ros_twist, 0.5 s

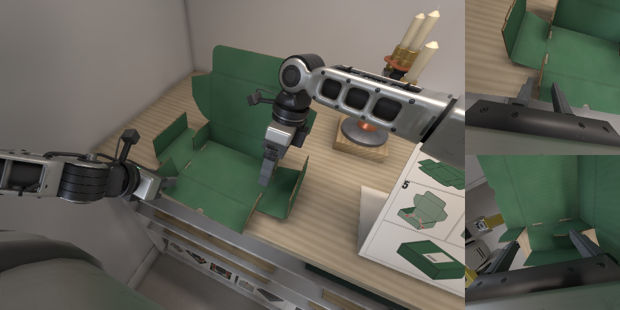R 433 74 96, -21 4 -98, 97 -7 -22, 104. L 332 317 40, 65 -5 -75, -8 -100 0, 36. Base. Head 24 48. Camera 111 32 476, 61 27 -74, 41 -91 0

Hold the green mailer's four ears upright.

right_twist: {linear: {x: 0.000, y: 0.000, z: 0.000}, angular: {x: 0.00, y: 0.00, z: 0.00}}
right_gripper: {position: 0.105}
left_twist: {linear: {x: -0.005, y: -0.001, z: -0.020}, angular: {x: -0.02, y: -0.19, z: 0.01}}
left_gripper: {position: 0.000}
cmd_vel: {linear: {x: 0.000, y: 0.000}, angular: {z: 0.000}}
head: {pan: 0.00, tilt: 0.00}
